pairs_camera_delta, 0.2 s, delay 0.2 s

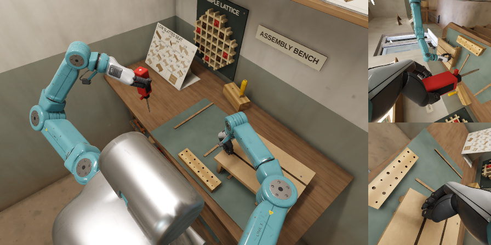R 204 127 962, 34 81 49, -37 -36 85, 0, tips 15 36 124, 24 52 126, 7 50 125. L -157 -162 799, 50 -8 86, -78 -48 40, 36, tips 15 -21 124, 24 -72 126, 6 -71 125. Base. Camera 959, 0 -64 -77

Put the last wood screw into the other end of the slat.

R: position x=+0 y=+0 z=+0 grip=+7 thumb thumb_x=+0 thumb_y=-4 thumb_z=+0 index index_x=+0 index_y=+5 index_z=+0 middle middle_x=+0 middle_y=+5 middle_z=+0 | L: position x=+0 y=+0 z=-1 grip=-15 thumb thumb_x=+4 thumb_y=-36 thumb_z=-13 index index_x=-2 index_y=+21 index_z=-6 middle middle_x=-1 middle_y=+18 middle_z=-7 | base forward=+0 left=+0 turn_left=+0.0
